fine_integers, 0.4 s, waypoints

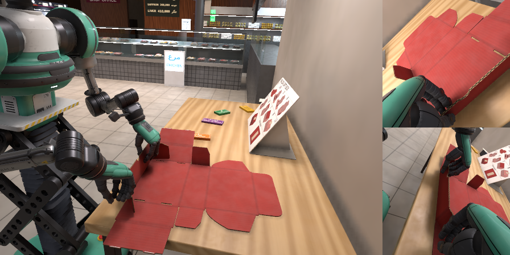R 370 -197 63, 0 1 -100, 31 95 1, 2, tips 15 38 125, 21 55 126, 4 55 125, -12 55 121, -27 58 109. L 370 36 49, -18 1 -98, -98 9 19, 0, tips 16 -38 123, 23 -52 125, 5 -50 124, -12 -47 121, -28 -50 109. Base. Camera 649 -659 487, -15 91 -39, 98 18 4
36951,-19727,6335,-4905,-30979,-163,166,1516,3843,12456,2069,5509,12572,411,5511,12549,-1195,5498,12148,-2724,5799,10914,36963,3626,4897,20247,-22203,-2009,0,1626,-3818,12331,2266,-5174,12465,467,-5035,12392,-1208,-4738,12135,-2756,-5009,10938,0,0,0

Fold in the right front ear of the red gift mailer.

41562,-16255,6551,-4919,-30988,-137,156,1543,3852,12410,2089,5464,12552,409,5527,12557,-1217,5587,12176,-2743,5814,10919,36777,3761,4110,20234,-22148,-2164,0,1917,-6659,10939,1934,-3526,11665,483,-4538,12176,-1171,-4473,12004,-2759,-5080,10935,0,0,1
